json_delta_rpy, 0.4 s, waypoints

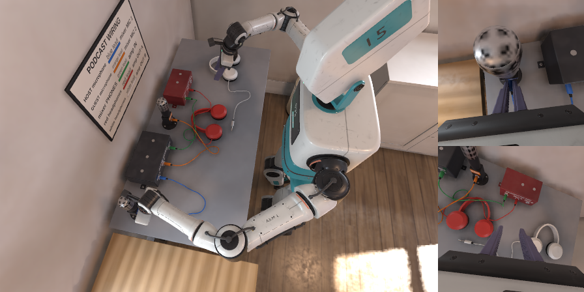R 467 -330 997, 32 -7 -94, 12 -99 12, 46. L 672 332 850, 37 -1 -93, -4 -100 0, 10. Base. Camera 315 482 1854, 8 -44 -89, -99 -16 -1

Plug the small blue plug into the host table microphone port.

{"right": {"position": {"x": -18.0, "y": 20.9, "z": -18.0}, "rotation": {"roll": -0.6, "pitch": 3.3, "yaw": 13.7}}, "left": {"position": {"x": -7.2, "y": -0.8, "z": 14.2}, "rotation": {"roll": -0.1, "pitch": 0.5, "yaw": -0.2}, "grip": 0.20}, "base": {"forward": 0.1, "left": 0.0, "turn_left": 0.0}}
